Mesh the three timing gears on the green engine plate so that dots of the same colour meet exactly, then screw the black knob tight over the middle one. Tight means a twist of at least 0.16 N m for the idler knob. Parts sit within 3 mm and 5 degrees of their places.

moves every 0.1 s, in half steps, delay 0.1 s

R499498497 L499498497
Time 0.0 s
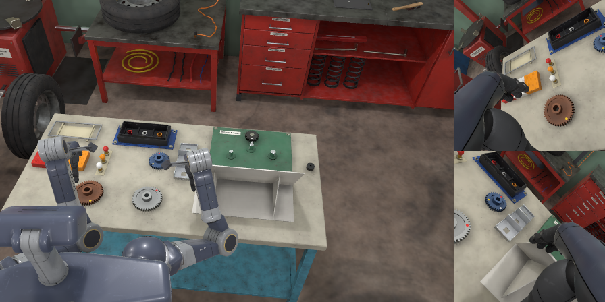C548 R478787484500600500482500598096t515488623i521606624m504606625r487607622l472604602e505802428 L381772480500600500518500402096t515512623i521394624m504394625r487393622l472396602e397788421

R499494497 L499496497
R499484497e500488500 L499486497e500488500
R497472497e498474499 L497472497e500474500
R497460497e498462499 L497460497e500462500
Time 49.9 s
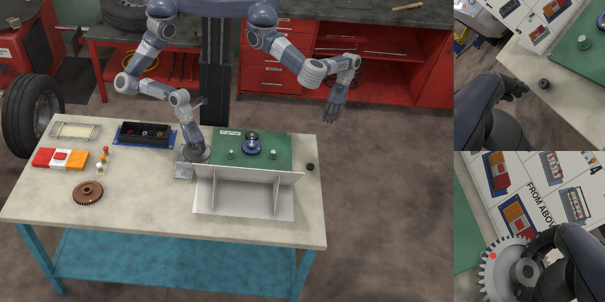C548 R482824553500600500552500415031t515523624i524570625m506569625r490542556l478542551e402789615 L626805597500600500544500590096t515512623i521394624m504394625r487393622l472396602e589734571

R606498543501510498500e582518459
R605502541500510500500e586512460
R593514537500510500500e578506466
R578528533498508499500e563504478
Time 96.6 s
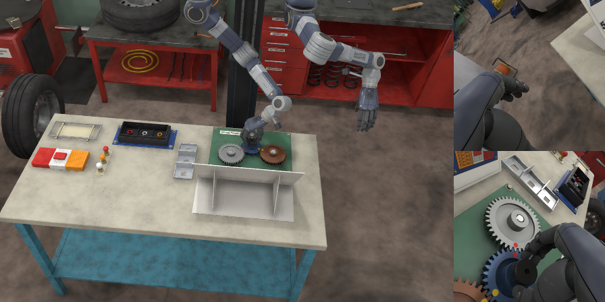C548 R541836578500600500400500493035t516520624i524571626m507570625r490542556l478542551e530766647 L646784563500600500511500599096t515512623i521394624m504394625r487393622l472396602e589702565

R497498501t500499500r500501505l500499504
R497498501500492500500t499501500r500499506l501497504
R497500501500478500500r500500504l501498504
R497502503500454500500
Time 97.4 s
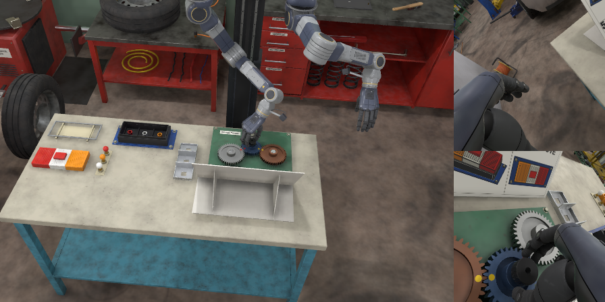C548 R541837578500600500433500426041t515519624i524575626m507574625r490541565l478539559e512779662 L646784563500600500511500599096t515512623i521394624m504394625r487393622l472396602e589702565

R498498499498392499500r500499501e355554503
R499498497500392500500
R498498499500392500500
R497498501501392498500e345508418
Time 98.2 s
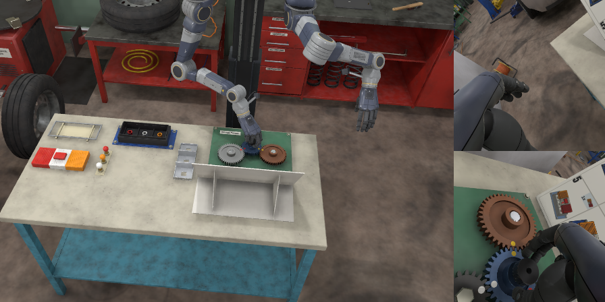C548 R541836578499600499569500428041t515519624i524575626m507574625r490540566l478539559e460787644 L646784563500600500511500599096t515512623i521394624m504394625r487393622l472396602e589702565

R496502499503414499500
R494502498503416499500
R494502500502418501500
R494502500502414501500
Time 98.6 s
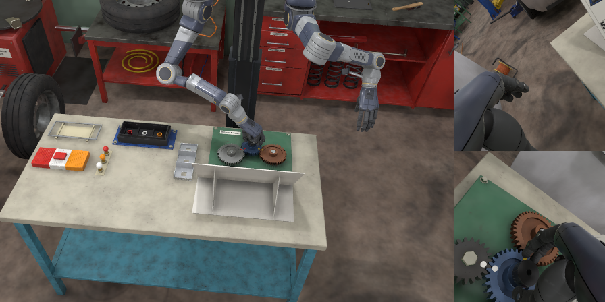C548 R541836578500600499599500485041t515519624i524575626m507574625r490540566l478539559e447774617 L646784563500600500511500599096t515512623i521394624m504394625r487393622l472396602e589702565

R496502501502408501500
R497500501502402501500
R497500501502396501500
R497498501503392499500
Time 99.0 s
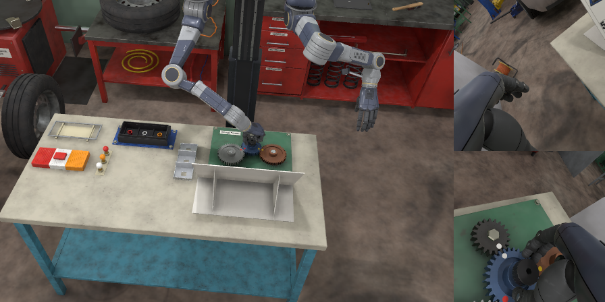C548 R541837578499600499585501553041t515519624i524575626m507574625r490540566l478539559e455764599 L646784563500600500511500599096t515512623i521394624m504394625r487393622l472396602e589702565

R499498504503394499500t500504500i500495500m499496500e608462448
R499498504500412500500t500505500i500494500m499495500
R499498502500436500500t500505500i500494500m500495500
R497500503500464500500t500504500i500493500m500495500
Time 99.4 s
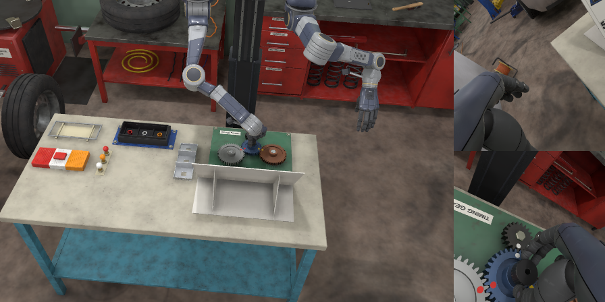C548 R541836578500600500525500597032t515523625i524570626m506570625r490540566l478539559e479756588 L646785563500600500511500599096t515512623i521394624m504394625r487393622l472396602e589702565

Rt500499500i499498500m500495500
Rm500495500
R496500501500504500500t500508499i499495499m500498499
R497500501500520500500t501517496i499490497m500495497r500500497l501500498
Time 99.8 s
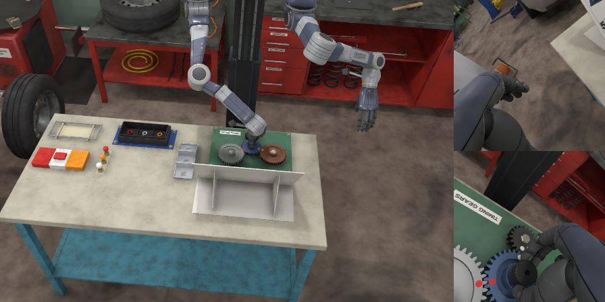C548 R541836578500600500520500598031t515522625i524568626m506567626r490540566l478539559e480756588 L646784563500600500511500599096t515512623i521394624m504394625r487393622l472396602e589702565

R497500501498544499500t502524493i499487496m500491495e456512505
R497500501498572499500t502517496i499491497m500493497r500500497l501501497
R496500501500594500500t502515496r500500497l501500497
R496500501500606500500t503516496i498490498e400536553
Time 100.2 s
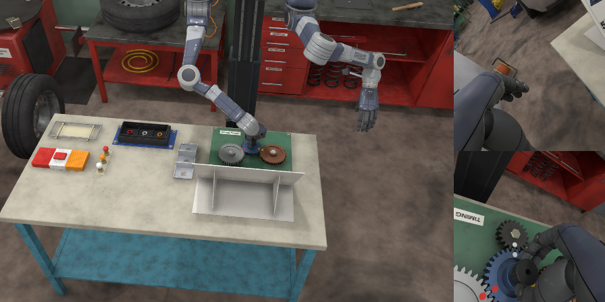C548 R541836578500600500557500582028t514525624i525567625m506567625r490540563l479540557e471758590 L646785563500600500511500599096t515512623i521394624m504394625r487393622l472396602e589702565

R496500501500608500500t504518495i498489497m499491497r500500497l500500498
R496500501498600499500t504520495i498488497m499490497r500500497l500500498
R495502503498592499500t504520494i498487496m500489496l500500498e444524558
R497502503500588500500r500501497l500501498
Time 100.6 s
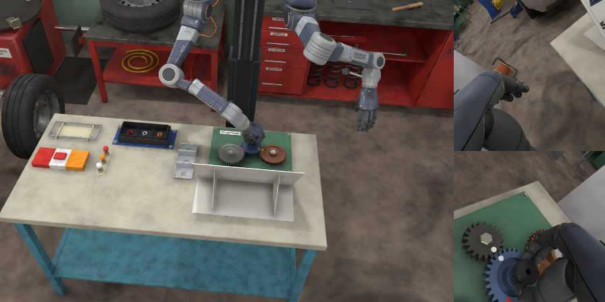C548 R541836578500600500598500519027t514525624i524568626m506568625r490540559l479540554e451766603 L646784563500600500511500599096t515512623i521394624m504394625r487393622l472396602e589702565

R497502503500586500500l500501498
R496502505500584500500e506562600
R496502505500584500500
R496502505499584502500r499501499l500501499
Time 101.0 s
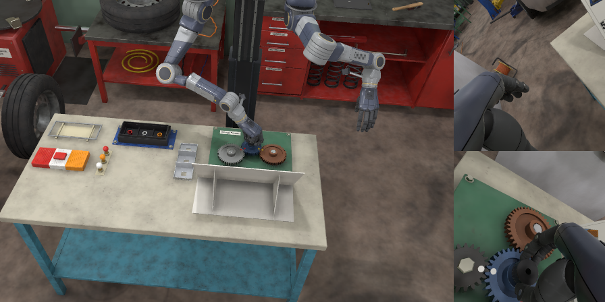C548 R541836578501600501590499457027t514525624i525568625m507567625r490541557l479541552e446775619 L646784563500600500511500599096t515512623i521394624m504394625r487393622l472396602e589702565

R496502505499588504500
R497502503499596504500
R497502503499602502500t504520495r500502499
R497502503499606502500
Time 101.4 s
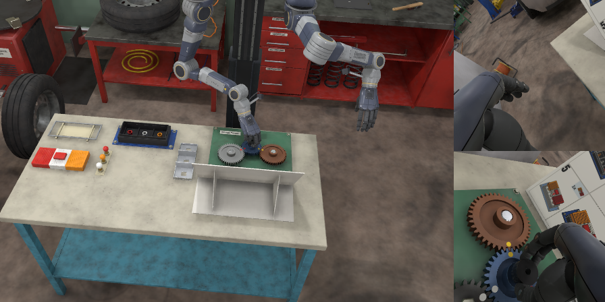C548 R541836578501600500533500406028t515525624i525567625m507567625r490542556l478542551e468788650 L646784563500600500511500599096t515512623i521394624m504394625r487393622l472396602e589702565

R496502505499606502500
R496502507501608503500t504522494i498489497m499492497e672470568
R498502508501608503500e666454531
R498502506501608504500e650444494
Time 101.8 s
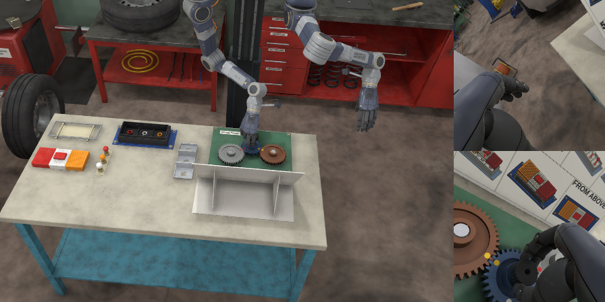C548 R541836578502600500463501407028t516524624i525567625m506566624r490543555l478542551e494786663 L646785563500600500511500599096t515512623i521394624m504394625r487393622l472396602e589702565

R498502506501606503500
R498502506501606503500
R499500504501598503500
R499500504499578502500
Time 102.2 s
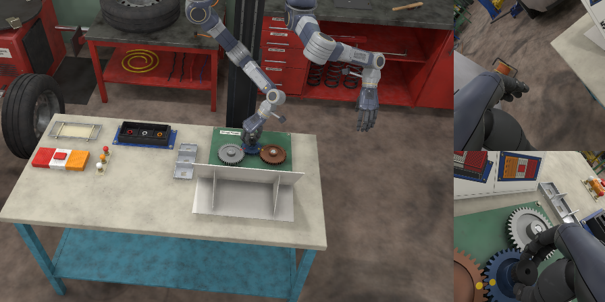C548 R541836578501600500408500461027t516524624i524567625m506566624r490543555l478542551e523773658 L646784563500600500511500599096t515512623i521394624m504394625r487393622l472396602e589702565

R499500504500552500500t502513497i499493499m500495499
R499500504500524500500t501502500i500499500m500499500
Rt501499500i500501500m500501500
Rt501498500i500503500m500502500
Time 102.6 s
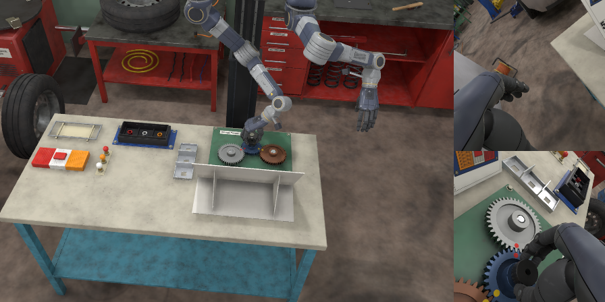C548 R541836578500600499400500493029t515523624i525568626m506567625r490543555l478542551e532765648 L646784563500600500511500599096t515512623i521394624m504394625r487393622l472396602e589702565

Rt501497500i500504500m500503500
Rt501495500i500506500m500506500r500499501l500499501
Rt500496500r500499502
Rt500499500i499503500r500498506l501498505
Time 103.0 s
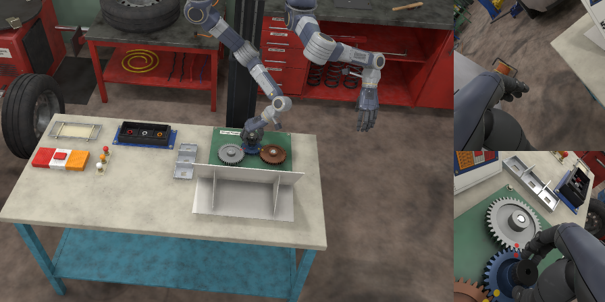C548 R541836578500600499400500492038t516519624i525573626m506572625r490543556l478541551e532765647 L646784563500600500511500599096t515512623i521394624m504394625r487393622l472396602e589702565

Rt499500500r500499504l501499504
R497498503500488500500m501501500r500497505
R497500503500470500500r500498504l500500502
R497500503500440500500e460536548
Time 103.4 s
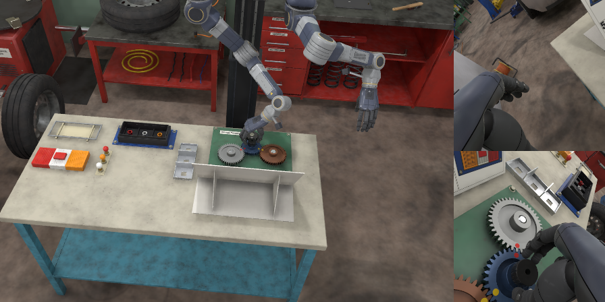C548 R541837578500600499401500486041t515518624i524575626m506574625r490540562l478540555e531766649 L646785563500600500511500599096t515512623i521394624m504394625r487393622l472396602e589702565

R497500503500412500500t500501500l500500502
R497500503500396500500r500501501
R497500501500392500500r500501501l500500502e384564550
R498500499500392500500r500501501
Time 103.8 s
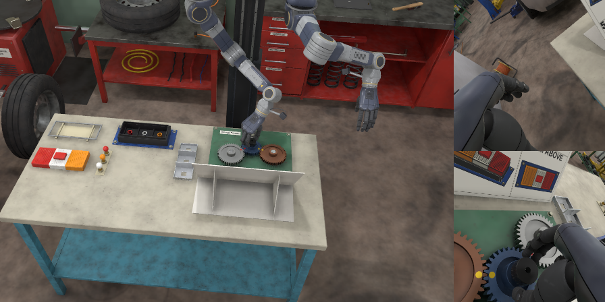C548 R541837579500600500439500421041t515519624i524575626m507575625r490540565l478540558e510780664 L646784563500600500511500599096t515512623i521394624m504394625r487393622l472396602e589702565

R498500499500392500500r500501501e351552493
R498498499500394500500r500500501l501500501
R498496499500396500500
R500498500501396498500e341504398
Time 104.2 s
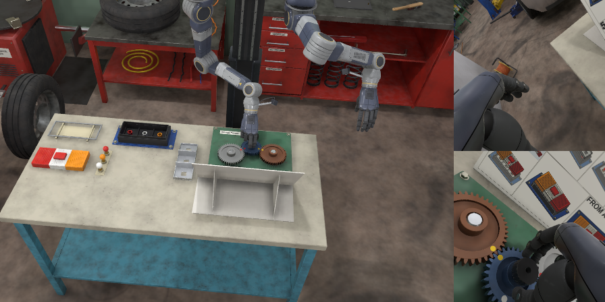C548 R541837578499600499505499400041t515519624i524575626m507575625r490540566l479539559e486787661 L646784563500600500511500599096t515512623i521394624m504394625r487393622l472396602e589702565

R497500501503396499500
R494504505504402501500
R497500503503408499500e406446377
R496500501503414499500
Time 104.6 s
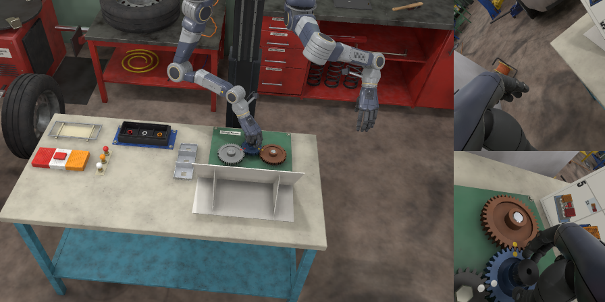C548 R541837579499600499573500432041t515519624i524575626m507575625r490540566l479539559e457785639 L646784563500600500511500599096t515512623i521394624m504394625r487393622l472396602e589702565

R494500500503420499500
R496502501503426499500
R494502498502426501500
R494502498502424501500
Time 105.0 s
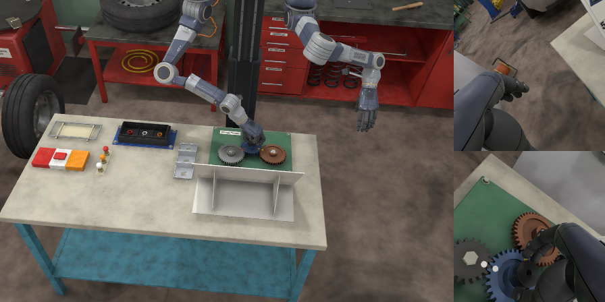C548 R541836579500600499599500486041t515519624i524575626m507575625r490540566l479539559e445768610 L646784563500600500511500599096t515512623i521394624m504394625r487393622l472396602e589702565

R496502501502422501500
R496502501500416500500
R495500503501404498500
R497500503503394499500
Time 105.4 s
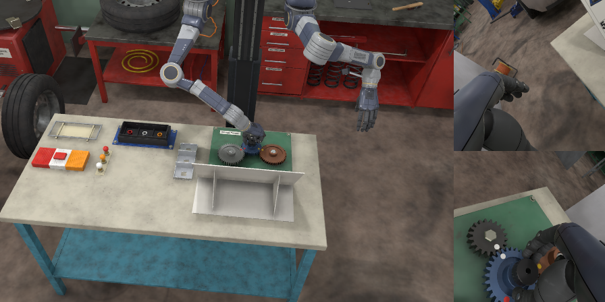C548 R541837578499600499589501546041t515519624i524575626m507575625r490540566l479539559e453760597 L646784563500600500511500599096t515512623i521394624m504394625r487393622l472396602e589702565

R499498502502390501500e612468449
R501498503500404500500t500505500i500494500m500495500
R499498502500426500500
R497500503500452500500t500505500i500494500
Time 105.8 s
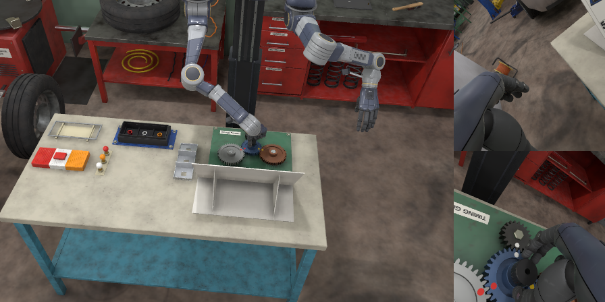C548 R541837578500600500534500594036t515521624i524572626m507572625r490540566l479539559e474755588 L646785563500600500511500599096t515512623i521394624m504394625r487393622l472396602e589702565

Rt500499500i500494500m500495500
Rt500499500i500499500
Rm500495500
R497500501499512502500t500507499i500496499m500499500
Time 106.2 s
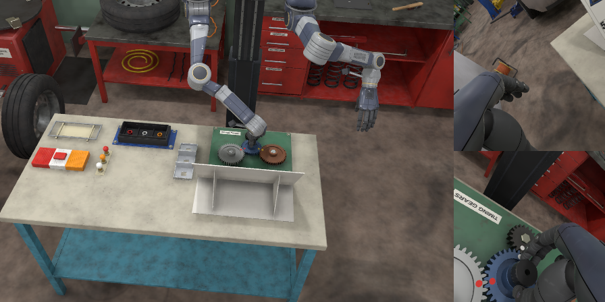C548 R541837578501600500520500598032t515521625i524568626m507568625r490540566l479539559e481754587 L646784563500600500511500599096t515512623i521394624m504394625r487393622l472396602e589702565

R497500501499534502500t501516497i499491498m499496498r500500498l500500498e468502503
R496500501498560499500t501518496i499491498m499494497r500500497
R496500501498586499500t502516496l501500497
R496500501500602500500t503517496i498490497m500492497r500500497e395530541
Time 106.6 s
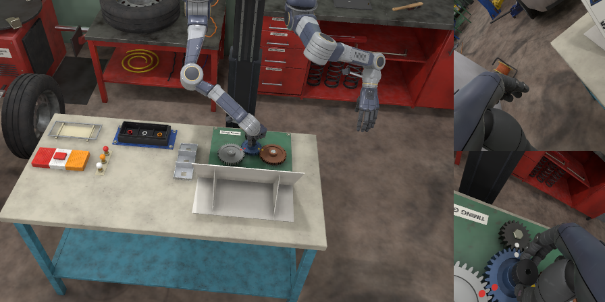C548 R541837578499600499559501581028t514524624i524567626m506568625r490540564l479540557e467757590 L646785563500600500511500599096t515512623i521394624m504394625r487393622l472396602e589702565

R496500501500606500500t504519495i498488497m500491497r500500497l501501498
R497500501498602499500t504520495i498487497m500489497r500500497l500500498e416518549
R497500503498592499500t505521494i498486496m500489496r500500497l500500498
R495500503498584499500r500500497l500500498e452532560
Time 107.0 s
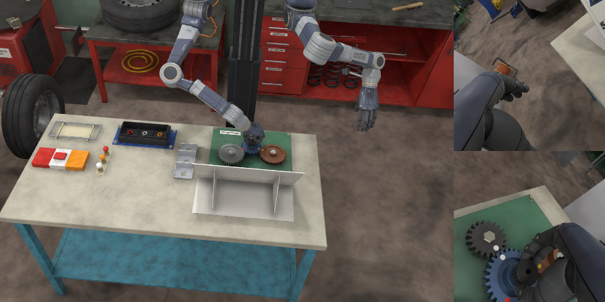C548 R541837578499600500596501527028t514525624i524567626m506568625r490540561l479540555e452761597 L646784563500600500511500599096t515512623i521394624m504394625r487393622l472396602e589702565

R495500503500582500500i498487496l500501498
R497500503500580500500e488558584
R496500505498580499500r500501498l500501498
R496502505498582499500
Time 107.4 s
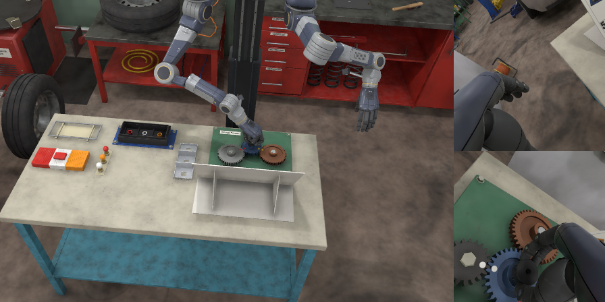C548 R541837578500600500594500467028t514525624i525567626m506568625r490540558l479541553e445770612 L646784563500600500511500599096t515512623i521394624m504394625r487393622l472396602e589702565

R497502503499586502500
R497502503501592504500t505521494r499501499l500501499
R497500503499598502500
R497500503499600502500
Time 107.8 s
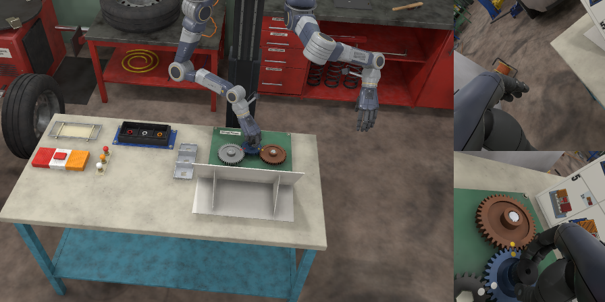C548 R541837578501600500553500415028t515525624i525567626m506567625r490541556l478542551e458786641 L646784563500600500511500599096t515512623i521394624m504394625r487393622l472396602e589702565

R497502503499602502500r500502500
R496502505501604504500
R496502507501606504500e677462564
R498502508501608503500e657448520
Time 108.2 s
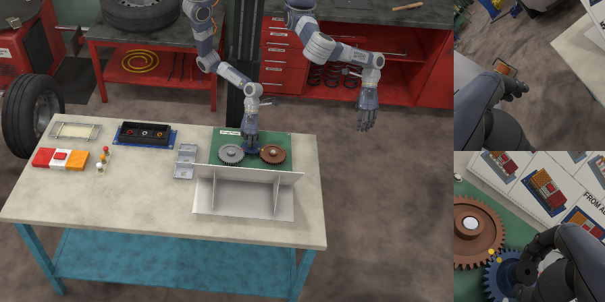C548 R541837578501600500469500405028t516524624i525567625m506566625r490543556l478542551e498784665 L646784563500600500511500599096t515512623i521394624m504394625r487393622l472396602e589702565

R498502506499608502500e646438489
R498502506501606503500
R498500506501606503500
R501500504501594503500
